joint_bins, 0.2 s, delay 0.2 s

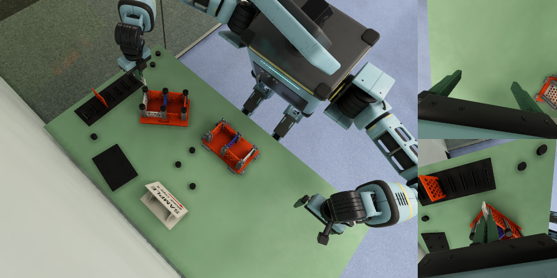R joints 149 72 -116 106 -80 91 -57, 459 -419 146, 0 0 -100, -100 0 0, 3. L joints 128 73 -89 113 97 -99 41, 439 385 152, 0 0 -100, 0 -100 0, 110. Torso joints 397. Base. Camera 799 163 1028, -34 -21 -91, -67 74 8

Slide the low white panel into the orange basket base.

132 112 125 145 135 119 158 0 128 128 128 128 128 128 128 255 128 128 128 128
